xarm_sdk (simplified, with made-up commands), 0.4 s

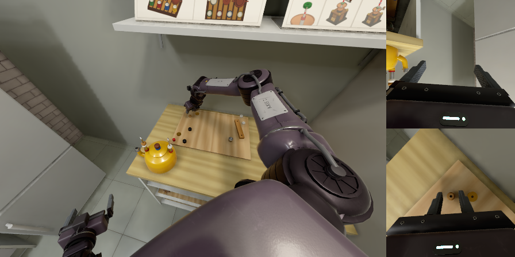R 694 -425 64, 44 0 -90, 1 -100 0, 35. L 426 202 85, 88 -9 -47, 16 98 9, 110. Base. Head -35 48. Camera 119 -47 648, 55 -38 -74, -57 -82 0
right.set_servo_cartesian([694.0, -424.8, 64.4, 180.0, -25.9, 0.4])
right.set_gripper_position(273)
left.set_servo_cartesian([426.4, 201.7, 85.5, 168.7, 61.2, 161.1])
left.set_gripper_position(850)
base.move(0.0, 0.0, 0.0)
head.move(-35.1, 48.0)

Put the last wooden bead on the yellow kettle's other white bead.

right.set_servo_cartesian([693.4, -423.9, 33.7, 180.0, -25.8, 0.4])
left.set_servo_cartesian([426.6, 201.7, 85.4, 168.9, 61.2, 161.2])
base.move(-0.1, -0.1, 0.0)
head.move(-35.0, 47.9)
